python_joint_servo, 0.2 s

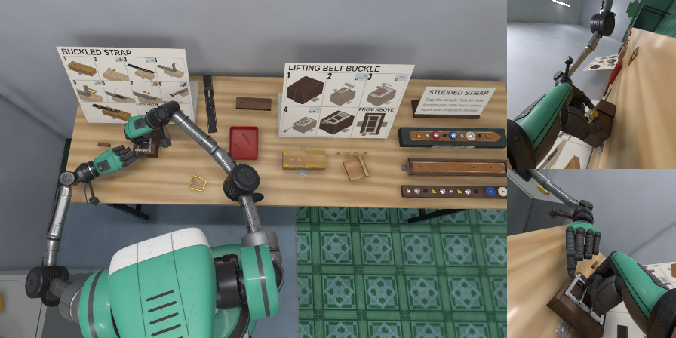R joints 91 0 -63 46 104 -68 -56, 604 149 66, -1 26 -97, -3 96 26, 0, tips 21 44 81, 17 48 125, 6 43 74, -10 40 66, -22 38 60. L joints 38 56 -24 98 134 -52 -102, 557 167 53, 51 -59 -62, 14 77 -62, 15, tips 15 -26 124, 15 -68 125, 7 -43 74, -10 -40 66, -21 -39 60. Torso joints 168. Base. Camera 121 -187 1149, 28 -5 -96, -16 -99 1
right.servo_j([1.586, 0.001, -1.094, 0.811, 1.810, -1.186, -0.969])
right.gripper.move(0.000)
right.move_thumb(0.021, 0.044, 0.081)
right.move_index(0.017, 0.048, 0.125)
right.move_middle(0.006, 0.043, 0.074)
right.move_ring(-0.010, 0.040, 0.066)
right.move_little(-0.022, 0.038, 0.060)
left.servo_j([0.659, 0.979, -0.421, 1.719, 2.345, -0.915, -1.782])
left.gripper.move(0.015)
left.move_thumb(0.015, -0.026, 0.124)
left.move_index(0.015, -0.068, 0.125)
left.move_middle(0.007, -0.043, 0.074)
left.move_ring(-0.010, -0.040, 0.066)
left.move_little(-0.021, -0.039, 0.060)
torso.move(0.168)
base.move(0.000, 0.000, 0.000)

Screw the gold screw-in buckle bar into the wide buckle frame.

right.servo_j([1.583, -0.004, -1.098, 0.797, 1.807, -1.188, -0.978])
right.move_index(0.017, 0.046, 0.124)
left.servo_j([0.570, 0.864, -0.336, 1.624, 2.490, -0.975, -1.875])
left.move_middle(0.006, -0.043, 0.074)
base.move(0.000, 0.000, 0.001)
